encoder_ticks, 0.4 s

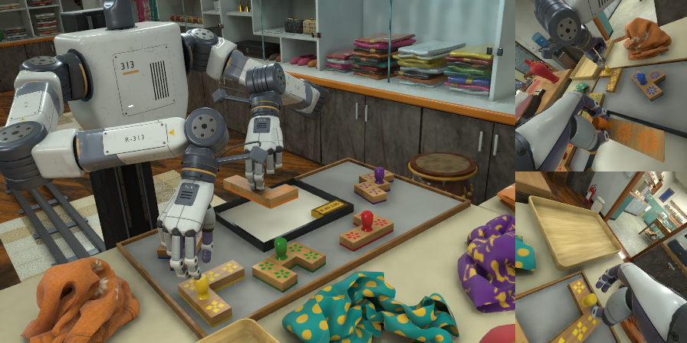R joints 77 33 -77 84 44 -109 108, 639 -252 95, 0 0 -100, 41 -91 0, 32, tips 15 23 124, 23 70 125, 6 70 125, -10 40 66, -21 39 60. L joints 61 27 -58 108 58 -75 18, 530 -6 124, 2 -4 -100, -63 77 -5, 12, tips 15 -31 124, 24 -59 125, 7 -58 125, -10 -42 56, -22 -42 51. Torso joints 633. Base. Camera 1236 -640 546, -69 62 -39, 69 72 -7
2924,2418,1167,2999,2543,813,3282,32,15,23,124,23,70,125,6,70,125,-10,40,66,-21,39,60,2747,2354,1386,3274,2704,1191,2252,12,15,-31,124,24,-59,125,7,-58,125,-10,-42,56,-22,-42,51,633,0,0,2048

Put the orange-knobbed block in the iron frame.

2924,2419,1167,3001,2543,814,3282,32,15,23,124,24,71,125,6,70,125,-10,40,66,-21,40,60,2694,2335,1355,3225,2683,1270,2175,0,16,-40,121,23,-53,123,6,-54,123,-11,-42,56,-21,-41,52,633,0,0,2048
